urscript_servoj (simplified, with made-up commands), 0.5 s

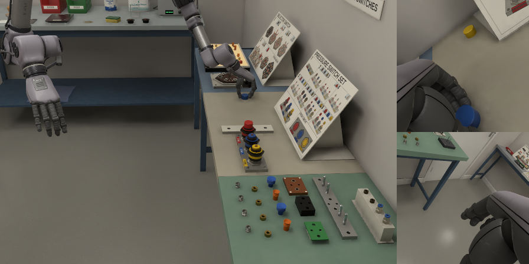R joints -22 12 135 6 -76 9, 350 -300 213, 0 0 -100, 100 0 0, 96, tips 15 -12 123, 26 105 124, 5 106 125, -16 106 122, -40 102 103. L joints -44 38 86 -17 -39 107, 155 590 18, 0 0 -100, -41 -91 0, 27, tips 15 -24 125, 22 -66 126, 5 -66 126, -11 -40 66, -27 -38 60. Torso joints 694. Base. Camera 1472 -542 781, -73 48 -49, 55 84 1
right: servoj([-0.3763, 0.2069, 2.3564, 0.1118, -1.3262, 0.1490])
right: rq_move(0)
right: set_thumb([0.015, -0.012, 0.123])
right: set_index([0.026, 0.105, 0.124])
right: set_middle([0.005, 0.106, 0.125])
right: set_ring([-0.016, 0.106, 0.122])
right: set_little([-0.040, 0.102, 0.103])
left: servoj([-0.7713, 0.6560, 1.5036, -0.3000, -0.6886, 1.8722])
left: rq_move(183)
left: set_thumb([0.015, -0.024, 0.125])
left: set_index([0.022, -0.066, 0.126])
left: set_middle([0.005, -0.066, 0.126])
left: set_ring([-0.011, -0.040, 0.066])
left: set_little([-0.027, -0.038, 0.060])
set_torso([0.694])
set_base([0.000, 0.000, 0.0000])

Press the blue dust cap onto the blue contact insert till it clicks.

right: servoj([-0.3764, 0.2078, 2.3566, 0.1121, -1.3263, 0.1496])
left: servoj([-0.8123, 0.7175, 1.7029, -0.2519, -0.7838, 1.7805])
left: rq_move(231)
left: set_thumb([0.018, -0.059, 0.113])
left: set_index([0.021, -0.048, 0.121])
left: set_middle([0.005, -0.052, 0.119])
left: set_ring([-0.011, -0.040, 0.062])
left: set_little([-0.027, -0.038, 0.057])
set_base([0.000, 0.000, 0.0001])
